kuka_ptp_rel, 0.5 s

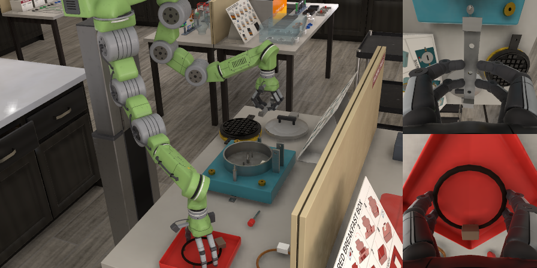R joints 32 8 34 43 148 102 -23, 472 -443 28, 0 0 -100, -75 66 1, 120, tips 19 -68 147, 18 68 147, -18 68 147, -18 -68 147. L joints 12 -22 64 73 116 153 104, 444 274 201, 0 0 -100, -100 0 0, 16, tips 18 17 130, 18 -15 130, -18 -16 130, -18 17 130. Torso joints 847. Base. Camera 1061 -1465 1092, -42 77 -48, 89 44 -7

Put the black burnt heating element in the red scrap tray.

R: PTP_REL {A1 -0.01, A2 0.50, A3 -0.78, A4 -0.39, A5 0.41, A6 -0.91, A7 0.43}
R: GRIP(121.9)
R: SET_thumb({thumb_x 0.8, thumb_y -25.2, thumb_z -3.3})
R: SET_index({index_x -2.0, index_y 41.6, index_z -3.0})
R: SET_middle({middle_x -2.0, middle_y 40.5, middle_z -3.0})
R: SET_ring({ring_x -2.0, ring_y -40.7, ring_z -3.1})
L: GRIP(2.0)
